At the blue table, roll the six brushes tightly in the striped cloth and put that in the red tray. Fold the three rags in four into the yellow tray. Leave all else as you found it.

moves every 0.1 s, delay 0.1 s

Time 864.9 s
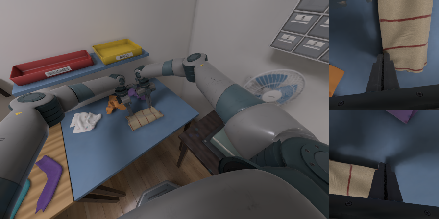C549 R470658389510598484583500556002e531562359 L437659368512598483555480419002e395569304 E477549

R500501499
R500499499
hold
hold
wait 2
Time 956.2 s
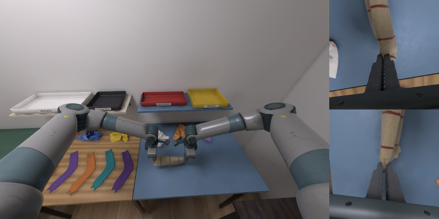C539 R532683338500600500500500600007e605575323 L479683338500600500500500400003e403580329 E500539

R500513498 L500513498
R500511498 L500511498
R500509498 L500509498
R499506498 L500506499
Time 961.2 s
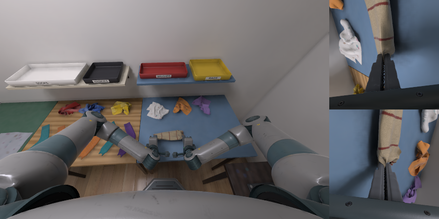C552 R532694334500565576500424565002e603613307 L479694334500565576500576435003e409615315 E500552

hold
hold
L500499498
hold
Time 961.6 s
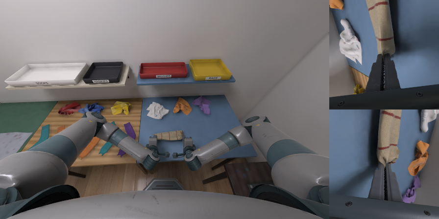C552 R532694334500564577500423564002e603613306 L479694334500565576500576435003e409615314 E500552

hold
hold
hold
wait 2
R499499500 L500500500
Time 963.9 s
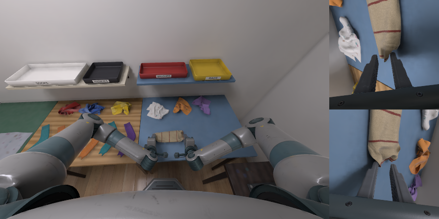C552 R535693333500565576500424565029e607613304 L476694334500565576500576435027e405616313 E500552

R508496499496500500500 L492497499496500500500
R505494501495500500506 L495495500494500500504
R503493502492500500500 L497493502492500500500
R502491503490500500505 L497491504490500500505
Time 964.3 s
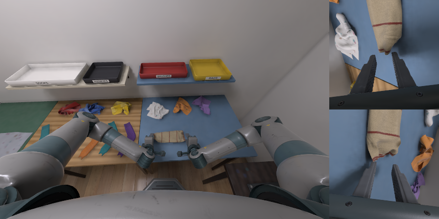C552 R539692333500569573500427569034e611609304 L473693333500569573500573431035e401613313 E500552

R502489505488500500500 L497490505488500500500
R502489506486500499505 L497488506486500500505
R501488506485500499500e504468517 L498488506485500500500e490470514
R501489506484500500506e503467517 L499488505485500500505e492469514
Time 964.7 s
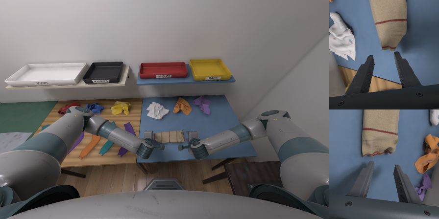C552 R539689335500578562500438578044e614601308 L472689335500578562500562422045e397605316 E500552

R501490505485500500500 L499489505485500500500
R501491505485500500506 L499491505485500500506
R500492504485500500500 L500493505485500500500
R499494504485500500507 L501494504485500500507
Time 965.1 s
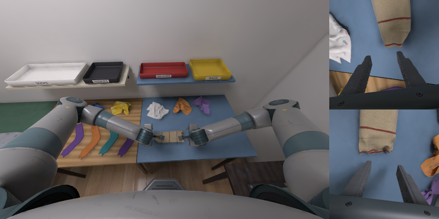C552 R540686337500589546500454589056e616590313 L472686338500589546500546411056e394595321 E500552

R498495504484500500500 L502495504484500500500
R497495504483500499507 L502495504484500500508
R496495504483500499500 L503495504483500500500
R496495504484500500506 L503495504484500499506
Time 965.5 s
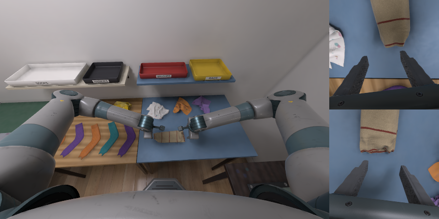C552 R539684339500596528500472596070e614582317 L472684339500596528500528404071e394588324 E500552

R496495503485500500500 L504495503485500499500e507485508
R496495503486500500504 L504496502486500500503
R497496502488500500500 L503496502489500500500
R498497501491500500500 L502496502491500500500
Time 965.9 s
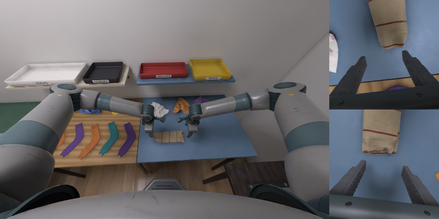C552 R538683341500600508500492600080e611576321 L474683341500600508500508400080e396582326 E500552

R498498500
R499499499498500500500
R500499499
L500499499500500500500
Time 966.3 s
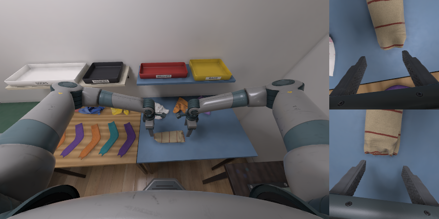C552 R537682341500600500500500600080e609575322 L474682341500600500500500400080e398581327 E500552

hold
hold
R497502500500500500493e495500503 L500504500500500500492
R495504501500500500484e493501504 L501508501500500500480
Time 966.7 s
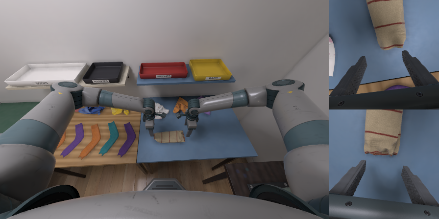C552 R537682341500600500500500600080e609575322 L474682342500600500500500400080e398581327 E500552

R493507502 L501512502
R492509502500500500489 L502514503500500500487
R490510502 L502515503
R489510503500500500492 L502516504501500500489
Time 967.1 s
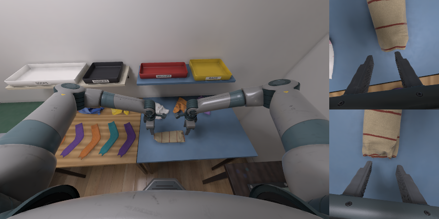C552 R535684342500600500500500600053e607576323 L475686342500600500500500400047e399583327 E500552

R490509503 L502515503
R491509503501500500494 L502515503500500500494
R492507502 L502512502
R494506502 L501509502
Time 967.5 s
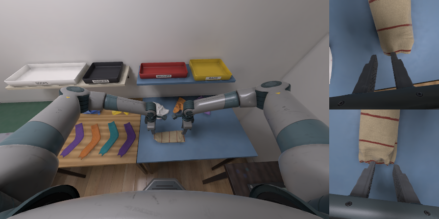C552 R532688344500600500500500600039e602579325 L476692344500600500500500400030e402587327 E500552

L501505500
hold
hold
hold
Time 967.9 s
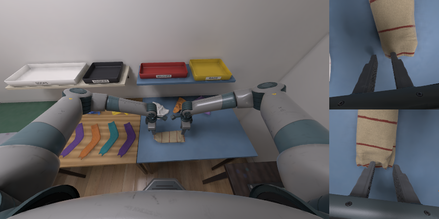C552 R530690344500600500500500600039e601580325 L476695344500600500500500400030e403589326 E500552

R500501499 L500502499
R501504499500500500497 L500506499
R501507499 L501509499
R501509499500500500497 L501511498
R501509499 L502511498
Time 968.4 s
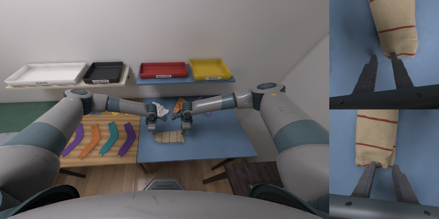C552 R530691344500600500500500600036e601581325 L476697345500600500500500400030e403590326 E500552

R501508499500500500496 L501512498501500500497e505506499
R501506499 L501509498501500500497e505504500
R500505500500500500496 L501507497500500500497
R500503499 L500503497
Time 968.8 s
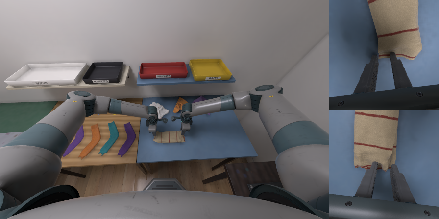C552 R531695344500600500500500600029e600583324 L477701344500600500500500400027e405592326 E500552

R500501499500500500494 L500502497500500500494
R500499498 L499501496
R500499498500500500493 L499501496500500500493
R500499497 L499501495
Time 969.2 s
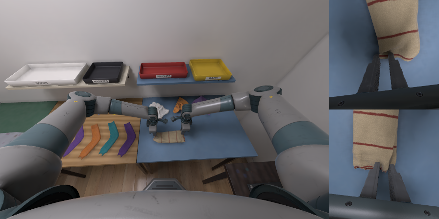C552 R531696345500600500500500600019e600584324 L477702344500600500500500400018e405593326 E500552

R500499497500500500495 L499501495500500500496
R500499497 L499501494
R500499497 L499501495500500500495
R500499497 L499501495
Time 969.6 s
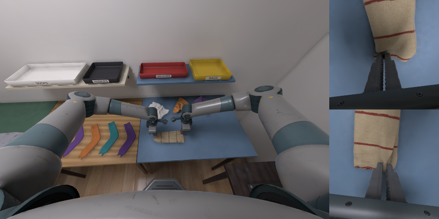C552 R531696344500600500500500600009e600584324 L477702342500600500500500400005e404593326 E500552

L499501496
hold
L499501497
hold
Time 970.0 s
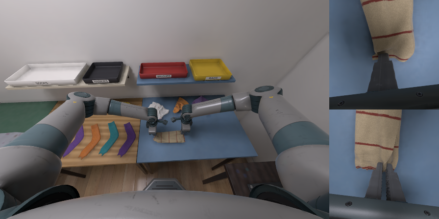C552 R531696343500600500500500600009e600584324 L477702341500600500500500400000e404593325 E500552

hold
hold
R500497498 L499498499
R500495498 L499494499
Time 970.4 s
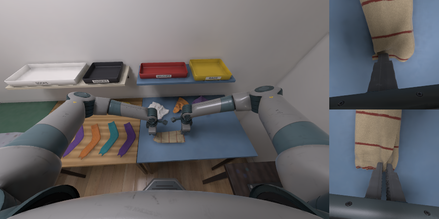C552 R531696343500600500500500600009e600584324 L477702341500600500500500400000e404593325 E500552

R500492498 L500489500
R499491498 L500485500
R499490498 L500484499
R500489497 L499484498
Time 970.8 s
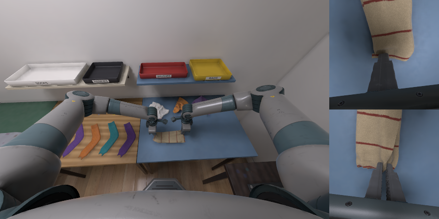C552 R531694343500600500500500600009e601583324 L477699341500600500500500400000e403591326 E500552

R500489496e501492502 L500483498
R500489496 L500482498
R500490496 L500484497
R500492497 L500487497
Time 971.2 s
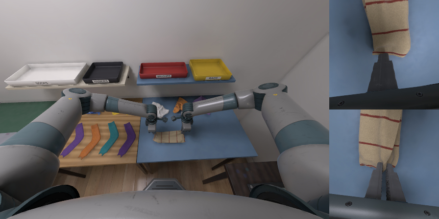C552 R531690342500600500500500600009e602580325 L477693341500600500500500400000e402588327 E500552

R500494497
L500496499
hold
hold
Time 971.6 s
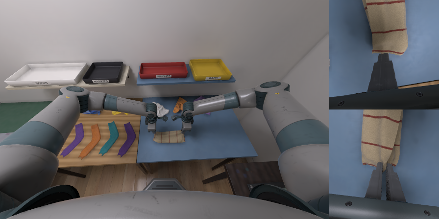C552 R531688341500600500500500600009e603579325 L477690341500600500500500400000e401587327 E500552

L499500501501500500510
L498501504501500500513
L497503508
L496503510500500500509
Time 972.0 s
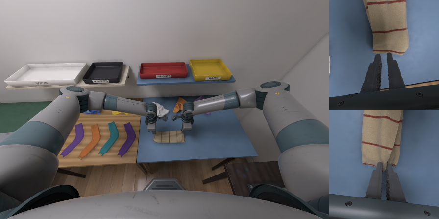C552 R531688341500600500500500600009e603579325 L477690341500600500500500400013e401587327 E500552

L496504511
L496504511500500500508
L496504511
L496503510500500500504e504499502
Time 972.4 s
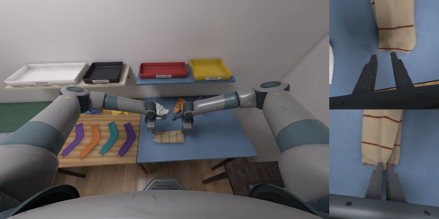C552 R531688341500600500500500600009e603579325 L476692345500600500500500400030e401587327 E500552

L497503508
L498502506
L499501504
hold
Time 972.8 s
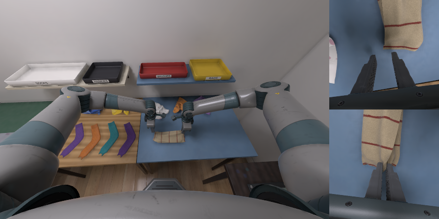C552 R531688341500600500500500600009e603579325 L474693349500600500500500400034e402587327 E500552

hold
hold
L501500497495500500500
L502502496489500500497
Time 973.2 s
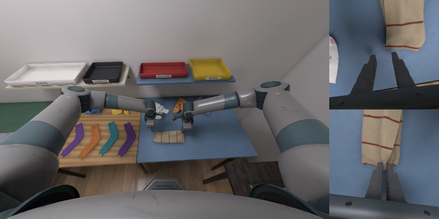C552 R531688341500600500500500600009e603579325 L474693350500600500500500400034e402587327 E500552

L504503496483500500500
L504504495479500500496
L506504495478500500500
L505504494479500500500
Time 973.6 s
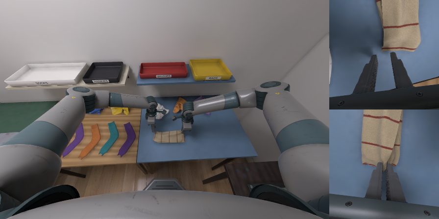C552 R531688341500600500500500600009e603579325 L475694349500598482500482402029e407589328 E500552

L505503495484500500500
L504503496488500500500
L503504497
L502505498
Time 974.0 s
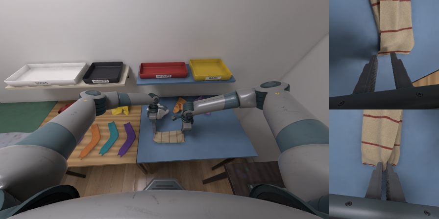C552 R531688341500600500500500600009e602579324 L477696347500592460500460408029e417594328 E500552

L501506498
L501506499500500500500
L501505499
L501503500500500500496
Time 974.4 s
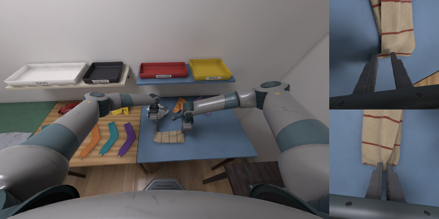C552 R531688341500600500500500600009e603579325 L478698347500591458500458409029e420596328 E500552

L500501499
L500500498500500500495
L500499496
L500499495500500500493
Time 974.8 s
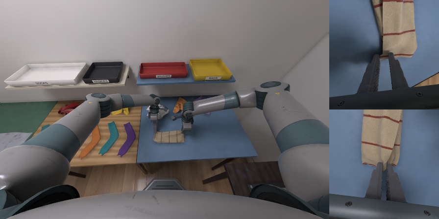C552 R531688341500600500500500600009e602579324 L478699347500591458500458409020e420597328 E500552

L499499495
L499499495501500500495
L499499495
L500498495500500500494e500498500
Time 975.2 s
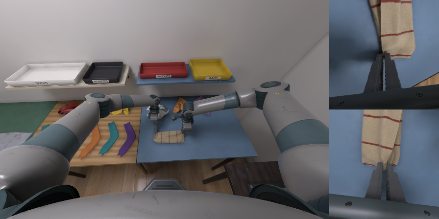C552 R531688341500600500500500600009e603579324 L478699345500591458500458409006e420597327 E500552

L499498495e501498501
L499498496e501498501
hold
L500499498
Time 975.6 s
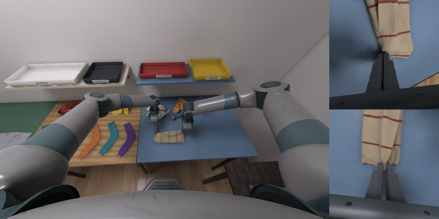C552 R531688341500600500500500600009e603579325 L478699344500591458500458409001e419596328 E500552

hold
hold
L500495498502500500500
L500491498505500500500
R500498498 L500487498507500500500
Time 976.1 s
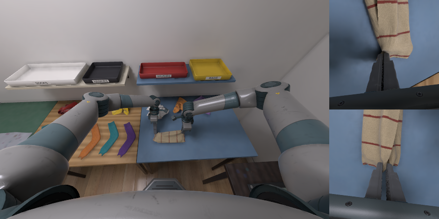C552 R531688341500600500500500600009e603579324 L478698343500591459500459409001e418596328 E500552

R499497498 L500486497508500500500
R499496497 L500484496508500500500
R500496497 L501483494508500499500
R500494496 L501482492508500499500
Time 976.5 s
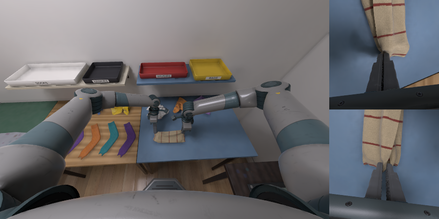C552 R531687341500600500500500600009e603578325 L479693343500595468500468405001e413591329 E500552

R500493495 L501481492509500500500
R499492493 L501482490509500500500
R500492492 L500484489509500500500
R500492490 L500485488509500500500e490487501
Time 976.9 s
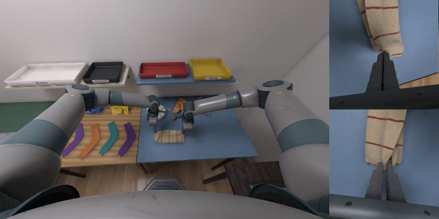C552 R531685339500600500500500600009e604577324 L479687340500598479500479402001e407586329 E500552

R500492488 L500487486510500500500e492488501
R500491486 L501487485510500500500
R500491485 L501489483510500500500
R500492485 L500491484509500500500
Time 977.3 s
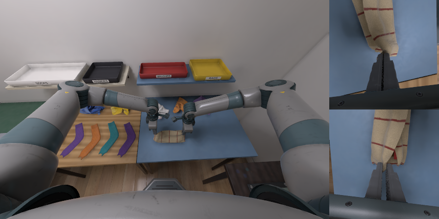C552 R531682335500600500500500600009e605577324 L479683335500600492500492400001e403581329 E500552

R500494487 L500493487507500500500
R500496492 L499495492504500500500
hold
hold
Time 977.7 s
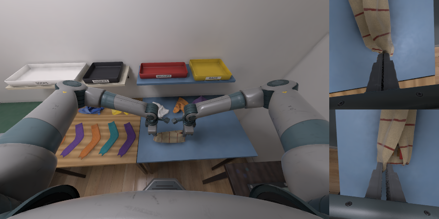C552 R531680331500600500500500600009e606576324 L479681332500600500500500400001e401581329 E500552

hold
hold
R499497492502500500500 L500497492503500500500
R500495485505500500500 L500495485505500500500
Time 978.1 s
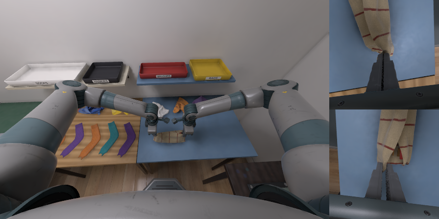C552 R531680331500600500500500600009e606576323 L479681331500600500500500400001e401581329 E500552

R500494478507500500500 L500494478507500500500
R501493475508500500500e503504497 L500493475508500500500
R500493474508500500500 L500493474508500500500
R500495475508501500500 L500495475508500500500
